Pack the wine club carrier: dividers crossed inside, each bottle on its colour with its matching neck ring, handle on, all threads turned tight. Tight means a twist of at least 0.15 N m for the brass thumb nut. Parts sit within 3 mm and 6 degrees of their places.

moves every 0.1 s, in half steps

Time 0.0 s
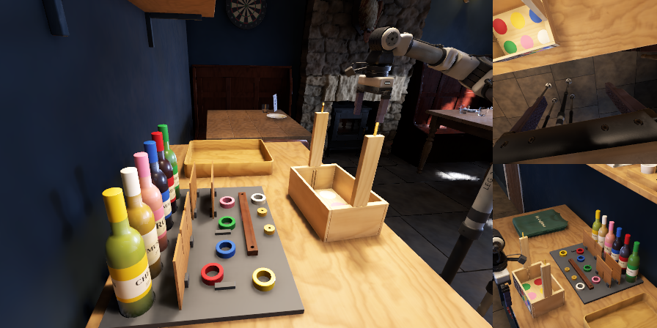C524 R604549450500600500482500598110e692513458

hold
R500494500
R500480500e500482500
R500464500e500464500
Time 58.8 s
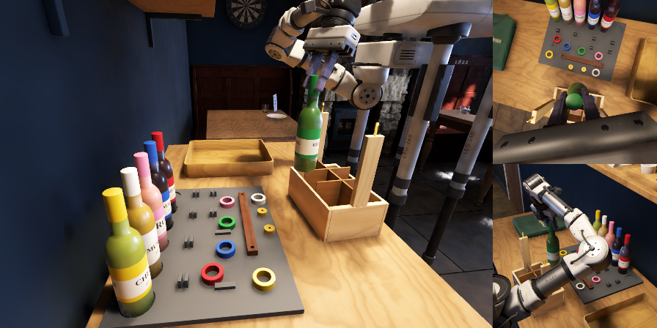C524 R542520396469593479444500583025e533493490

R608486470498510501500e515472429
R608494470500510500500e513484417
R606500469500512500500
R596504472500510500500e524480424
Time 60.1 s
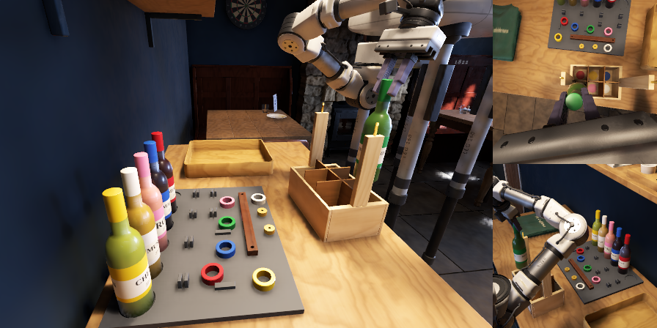C524 R579521385467593483455500589025e540487462

R498512501499500498500
R496532499
R496552499
R500564500
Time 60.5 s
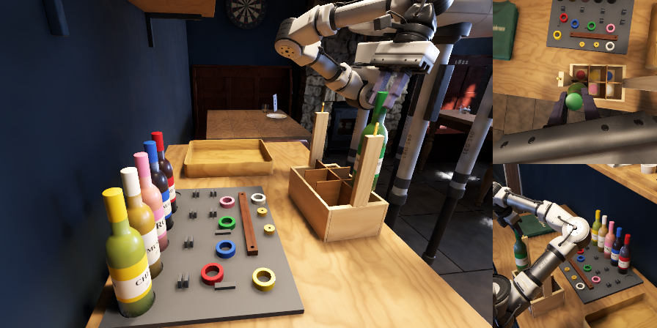C524 R578529385467593482455501589025e538490462

R503572501
R503572501e487526498
R501570502501500497500e489526498
R501566502e488526496
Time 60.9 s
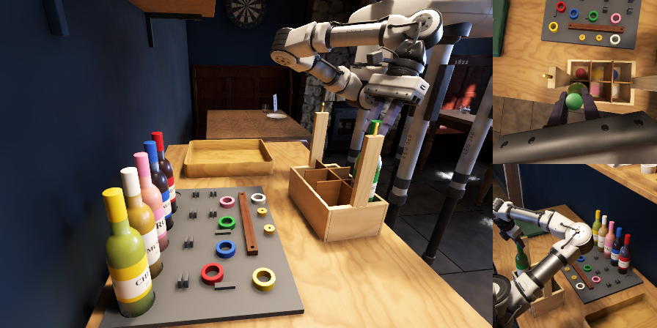C524 R578544385468593483455501589025e535497461

R503550501e492520494
R503532501e496512495
R503512501e499506498
hold
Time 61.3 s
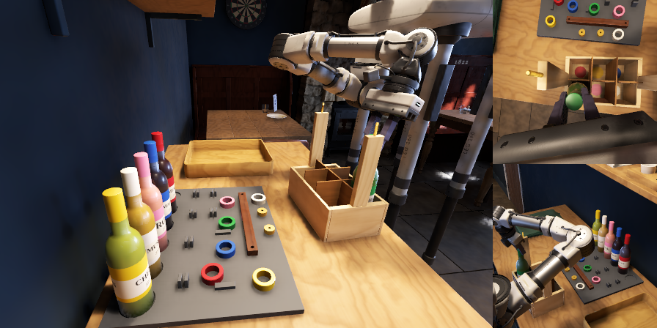C524 R578552385468593483455501589025e534500461

R501496502
hold
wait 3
R501502502
R501510502
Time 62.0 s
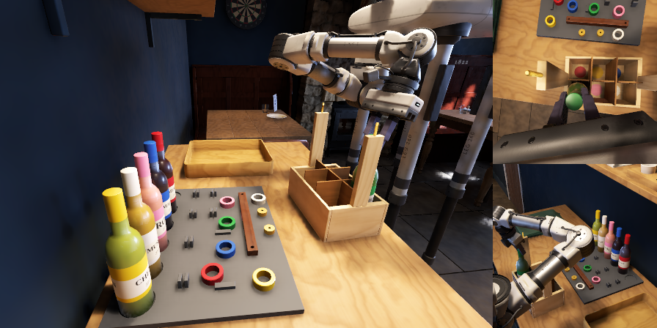C524 R578553385468593483455501589025e534500461

R501512502
R500510500
R500504500
R500504500500500500521
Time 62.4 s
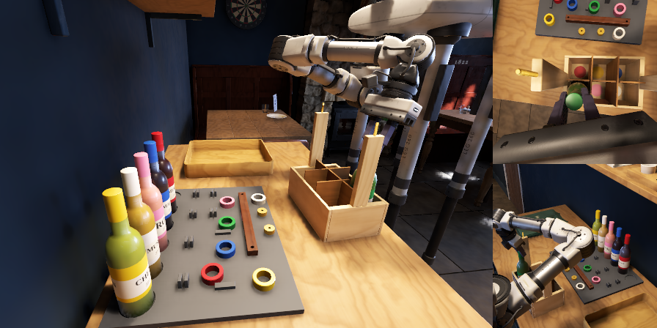C524 R578555385468593483455501589025e533502460

hold
hold
hold
hold
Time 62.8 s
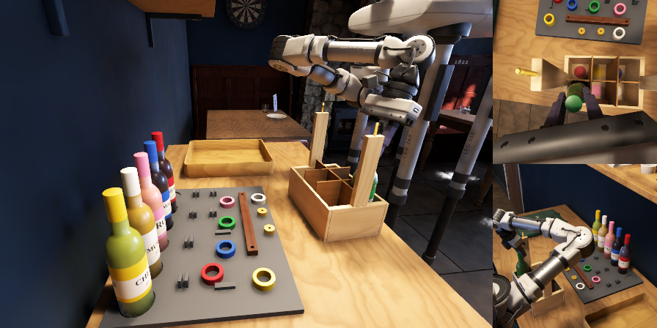C524 R578555385468593483455501589032e533502460

R501502502
hold
hold
hold
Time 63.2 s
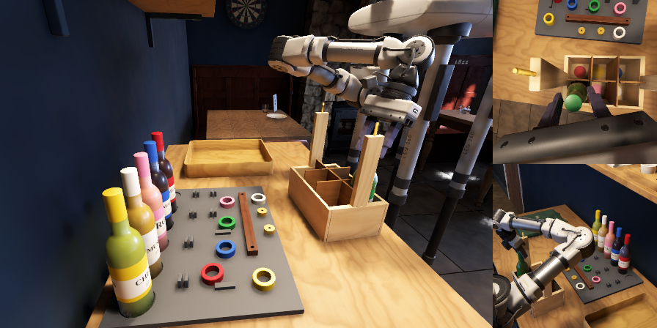C524 R578556385468593483455501589046e533502460

R500484500
R500466500500500500506
R500454500
R498454501e507476508
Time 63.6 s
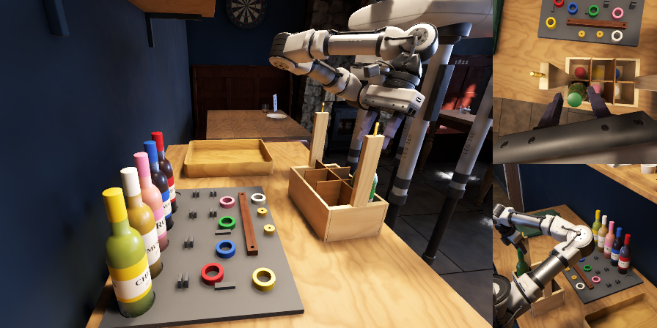C524 R578550385468593483455501589046e534500461

R486460507
R470466517
R449470531500502500500
R434472542502502499500
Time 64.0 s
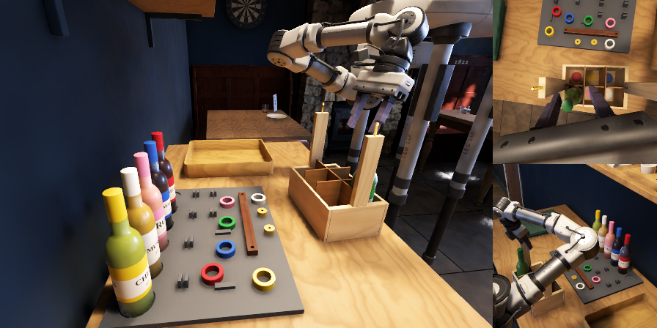C524 R570541390468593483455501589052e533498468

R421472547501504497500
R412472546501506497500
R405474542501506497500e490514580
R403476538501504497500e494514572
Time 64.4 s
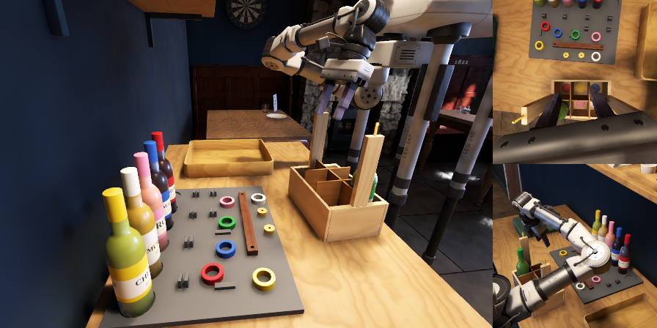C524 R551536399470594485458501591052e529501485

R401476533501504497500e496516561
R401478531501506497500e498514549
R400478529501506497500e500512542
R401478527502506499500e501508534
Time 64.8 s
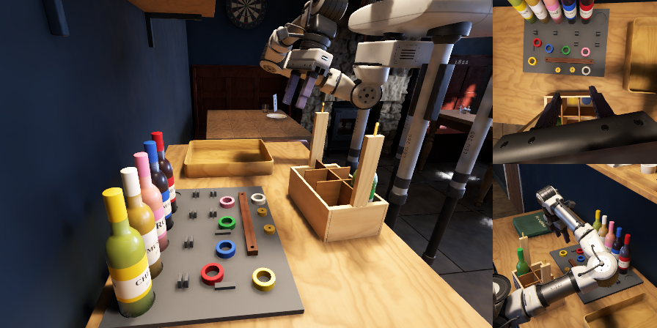C524 R530531406471595487462502592052e529504497

R412482523502504499500e502508523
R426486518502504499500e502504516
R447490512
R467492508
